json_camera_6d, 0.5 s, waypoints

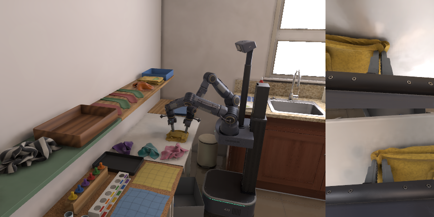R 211 210 2164, -19 91 36, -24 32 -92, 9. L 95 199 2192, 16 94 29, 23 -32 92, 4. Base. Camera 1670, 1 -94 -33
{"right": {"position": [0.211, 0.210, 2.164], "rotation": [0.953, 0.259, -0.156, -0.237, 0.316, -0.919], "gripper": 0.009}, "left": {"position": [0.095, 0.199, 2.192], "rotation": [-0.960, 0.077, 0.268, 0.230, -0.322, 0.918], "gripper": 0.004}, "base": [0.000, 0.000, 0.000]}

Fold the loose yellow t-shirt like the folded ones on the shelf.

{"right": {"position": [0.211, 0.197, 2.160], "rotation": [0.954, 0.255, -0.158, -0.238, 0.320, -0.917], "gripper": 0.006}, "left": {"position": [0.095, 0.186, 2.186], "rotation": [-0.960, 0.077, 0.269, 0.231, -0.320, 0.919], "gripper": 0.000}, "base": [0.000, 0.000, 0.000]}
